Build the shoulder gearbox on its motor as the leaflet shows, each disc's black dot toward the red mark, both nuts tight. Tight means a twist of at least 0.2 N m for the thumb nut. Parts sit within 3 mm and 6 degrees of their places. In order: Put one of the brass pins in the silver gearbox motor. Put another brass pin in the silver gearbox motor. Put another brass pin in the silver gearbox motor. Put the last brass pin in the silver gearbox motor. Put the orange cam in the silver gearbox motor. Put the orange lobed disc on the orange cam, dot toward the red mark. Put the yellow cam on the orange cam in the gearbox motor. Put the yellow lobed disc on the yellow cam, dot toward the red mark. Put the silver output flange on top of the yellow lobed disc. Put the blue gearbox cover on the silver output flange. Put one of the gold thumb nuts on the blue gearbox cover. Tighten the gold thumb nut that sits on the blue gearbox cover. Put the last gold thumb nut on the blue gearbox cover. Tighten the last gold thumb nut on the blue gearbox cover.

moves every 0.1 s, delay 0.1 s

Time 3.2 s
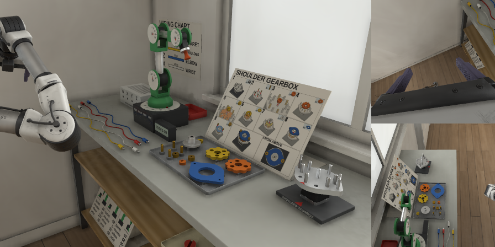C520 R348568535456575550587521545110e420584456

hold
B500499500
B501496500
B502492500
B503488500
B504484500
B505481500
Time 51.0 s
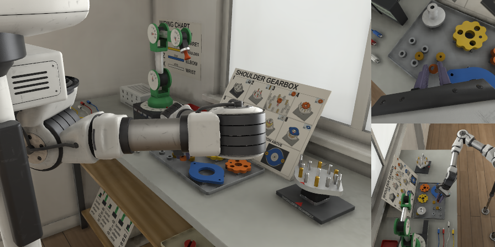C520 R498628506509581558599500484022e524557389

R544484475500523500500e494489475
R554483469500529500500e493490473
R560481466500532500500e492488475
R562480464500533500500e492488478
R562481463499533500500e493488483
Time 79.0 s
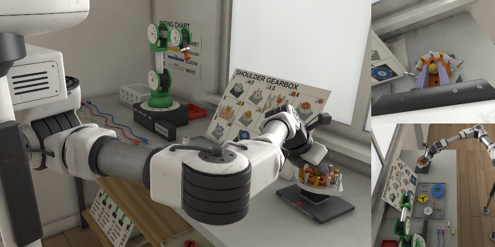C520 R590611451560572534548501412022e511562352

hold
hold
R500502500500500500514
R500502500500500500507
R500501500
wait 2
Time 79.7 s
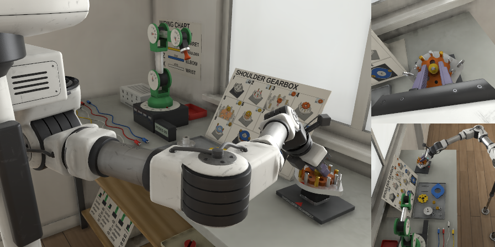C520 R590611451561572534548500412035e511563352

R500500500
hold
hold
R500491500e500489501
R499480501e499484500
R493468507499500502500
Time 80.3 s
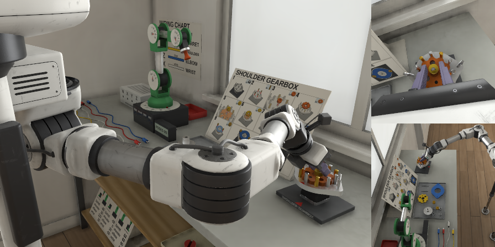C520 R590610451561572534548501412029e511561352

R486466515497500504540
R477476526496499507540
R470493534495499510540
R463508541494500512540
R458515546493500513540
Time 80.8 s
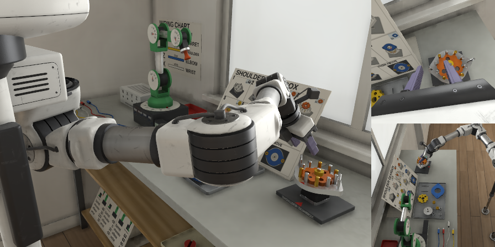C520 R580599462552580529549500413059e514551359

R455519548492500514528
R455519548492500514500
R455519548492500514500
R454518549492499514500
R454518549492499514500
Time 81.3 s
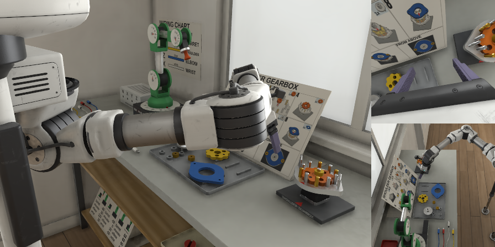C520 R558608486532593517548500412094e522549384

R454518548492499514500
R454518548492500514500
R455517546493500514500
R461514540494500512500
R470512532495500509500
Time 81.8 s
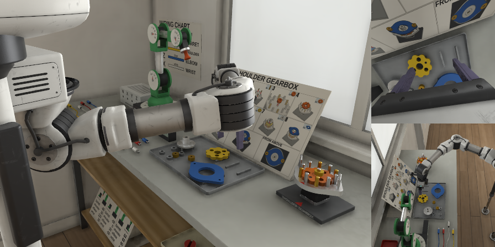C520 R537616508510599505549500413094e524554414

R481512521497500506500
R489513512
R496509504500500502500
hold
R500500500500500500500
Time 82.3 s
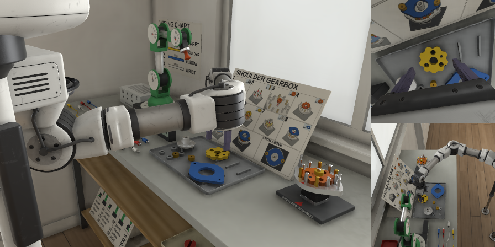C520 R528622517500600500549500413094e521558427

hold
hold
R500508500
R501516499
R500521499
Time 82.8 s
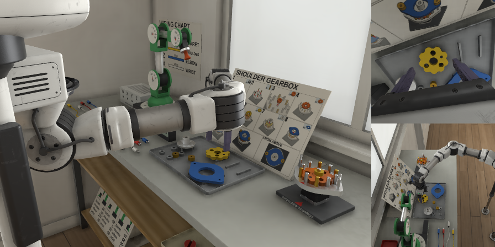C520 R528624517500600500549500413094e521559427

R501519500
R500513500
hold
hold
R500499500500500500475
hold
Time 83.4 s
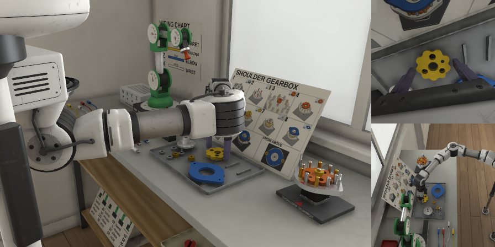C520 R528631517500600500549500413094e522562427

hold
hold
hold
hold
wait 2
R500492500
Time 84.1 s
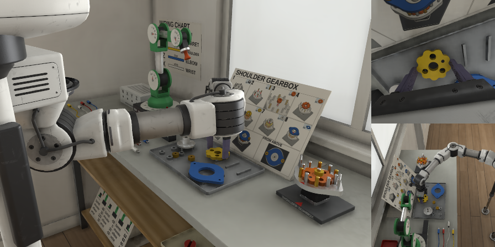C520 R528630517500600500549500413082e522562427

R500481500
R503465497500502500500
R506455493500506500500
R515451484500514500500
R524455474500522500500
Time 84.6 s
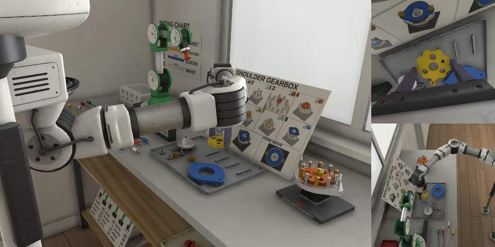C520 R529616516500600500544500410082e522556426

R534466463500530501500
R539477457500535501500
R542486454499538501500
R543491454499538500500
R544493453500539500500
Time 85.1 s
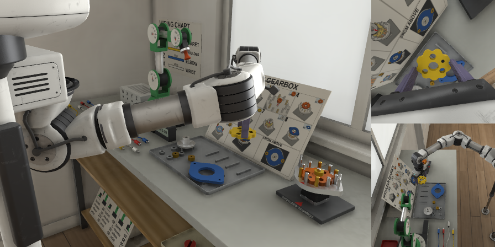C520 R545603498500600500496500400082e523547410

R544493453500539500500
R543493453500539501500e500499473
R543493453500538500500
R543493453500538500500
R543493453500538500500
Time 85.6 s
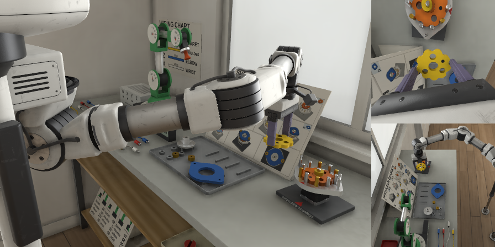C520 R569599472500600500429500429082e523545396

R539493457500535500500
R535497462500531500500
R528506470500525500500
R522517477499520500500
R513522486499512500500
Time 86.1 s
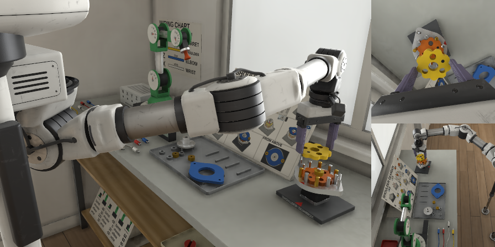C520 R587599453499600501403499477082e522545390

R506521494500505500500
R502513498
hold
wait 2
R500501500
R500503500
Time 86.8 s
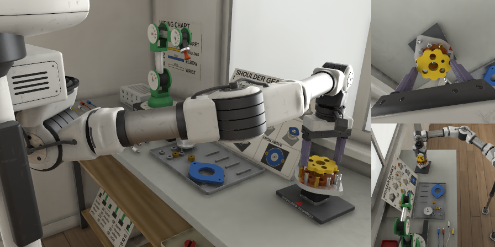C520 R589606451499600501401499484082e523548389

R500505499
R500505499
R500505499
R500505500
R500505501
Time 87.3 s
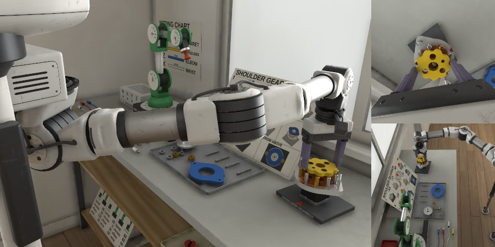C520 R589608450499600501401499484082e523549389

R500505501
R500504500
hold
R500502500
R500500500
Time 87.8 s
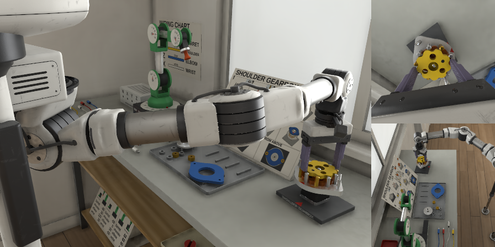C520 R589609450499600501401499484082e523550389

hold
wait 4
R500500500500500500514
R500500500500501500507
hold
hold
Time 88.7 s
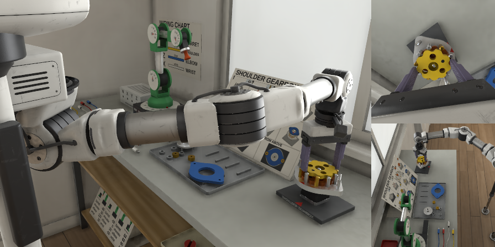C520 R589609450499600501401499484082e523550388

hold
hold
hold
hold
hold
hold
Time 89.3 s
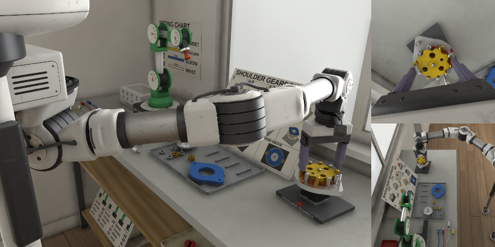C520 R589609450499600501401499485089e523550389

hold
hold
R500492501500499499500
R498486503499498499500
R493486508498493499500
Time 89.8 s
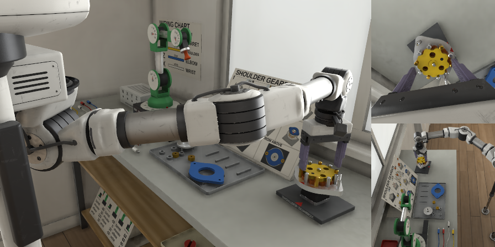C520 R589608451500600501401500484089e523550388

R487494516496486499460
R478500528493475498460
R471504539491467497460
R465506547490461494500
R464506549490458492500
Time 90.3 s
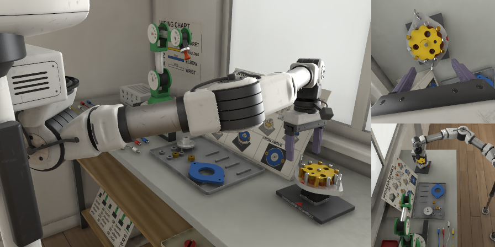C520 R579606463505599491414500448082e523546394

R463506550491457491469
R462505550493457490500
R460506549495457489500
R458506547496457488500
R455506545498457488500
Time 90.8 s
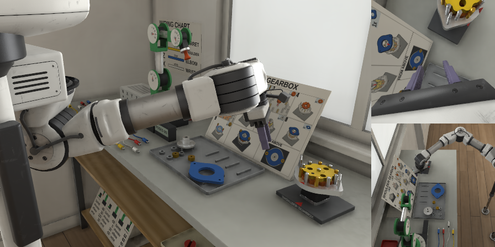C520 R560609488531595492473500404044e522542405

R452505543500457488500
R450505540502457488500
R447505539504457488500
R443506537505457489500
R440505535507457490500
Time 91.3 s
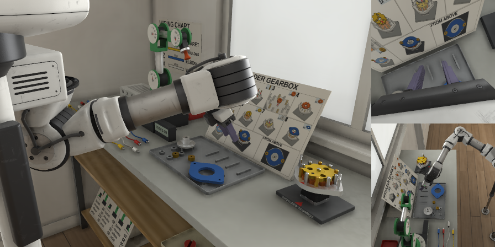C520 R535612509546586524547500412044e521539408

R438505533509457492500
R439505532510457493500
R445505527509463495500
R455505522508470497500
R470507514506480498500
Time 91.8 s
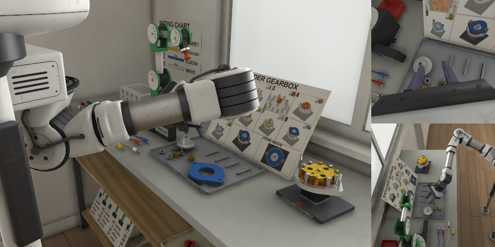C520 R507614523528575560591499458044e523544407

R484510508504488499500
R494508504
R499503502500498501500
R500500500
R500500500500500500500e500496499
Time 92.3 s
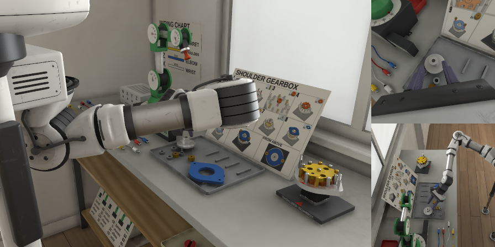C520 R499616528515571568598500478044e524550407

hold
hold
R501500500
hold
hold
R501500500
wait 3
R501503505
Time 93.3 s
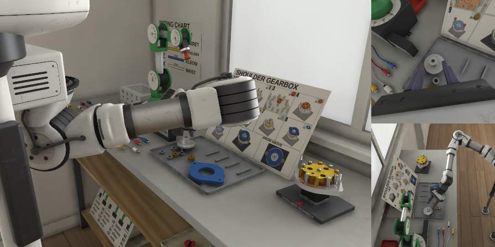C520 R499617528516571568598500478044e524549407

R503507511
R504513516
R504516516
R502517512
R501515506
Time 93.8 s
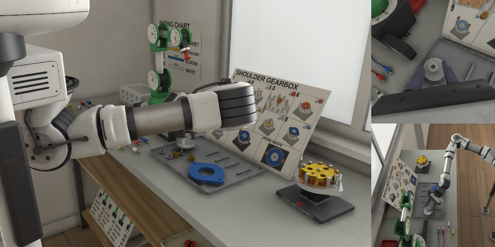C520 R500621533516571568598500478044e524553412

R500510502
hold
hold
R500499499500500500469
hold
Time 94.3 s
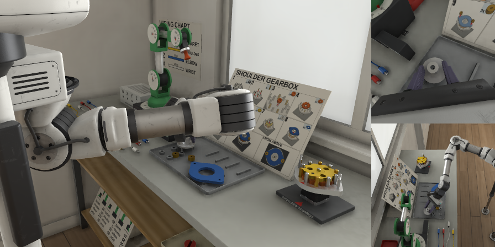C520 R500625535516571568598500478044e524556414

R501500500
hold
hold
hold
hold
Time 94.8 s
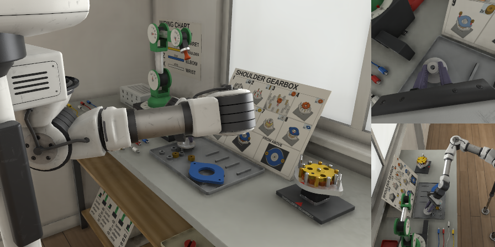C520 R501625534516571568598500478025e524556414

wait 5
R499500500
hold
hold
R499490500e499490500
R500478499e498479497
R504460496500502500500e496468493
R511450491500505500500e495463485
R523448480500511500500e494463475
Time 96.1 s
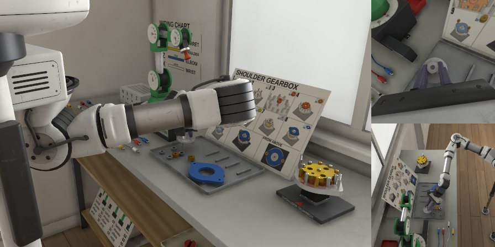C520 R501620534516571568598500478025e523549413

R535456469500516500500e494469466
R546470459500521500500e497485460
R552483454500523500500e501504458
R555492451500525500500
R555494450500526500500
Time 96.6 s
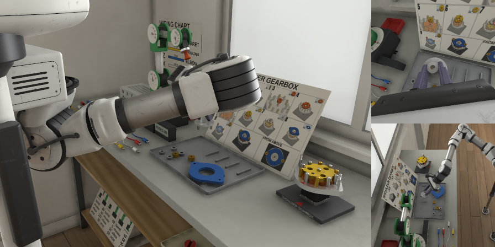C520 R519598518535571561587500451025e521538396

R555494449500526500500
R555494449500526500500e492492471
R555495449500526500500
R554494449500525500500
R553494449500525500500
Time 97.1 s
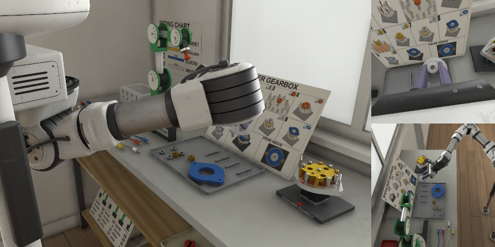C520 R546596493557572540557500418025e518537380

R553494448500525500500e493495484
R552494448500526500500e494494488
R551493449500525500500
R547494452500524500500
R543497456499521500500
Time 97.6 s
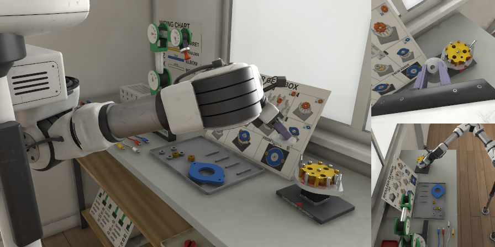C520 R573593467568572512517501401025e515536372

R535506464499518499500
R528515472500514499500
R517522483500509499500
R508522492
R501514498
